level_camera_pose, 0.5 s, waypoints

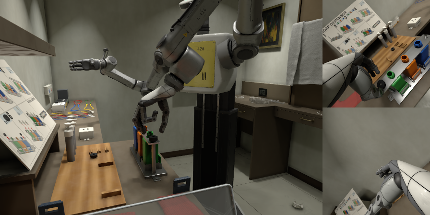R -446 -14 1215, -1 3 -100, -100 9 1, 104, tips 9 -10 133, 25 112 135, 7 113 135, -11 113 131. L -29 199 651, 0 100 0, 100 0 6, 40, tips 14 -23 134, 26 -79 135, 7 -79 135, -11 -43 71. Base. Camera 361, 0 20 98, 100 1 0
R389496554499503400400509501104t500500500i500500500m500500500r500500500 L493550413500600500600500506040t500500500i500500500m500500500r500500500 B500500500

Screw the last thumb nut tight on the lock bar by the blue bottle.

R389496553499503400400509501104 L493550412500600500543500590041t500501500i500499500m500499500
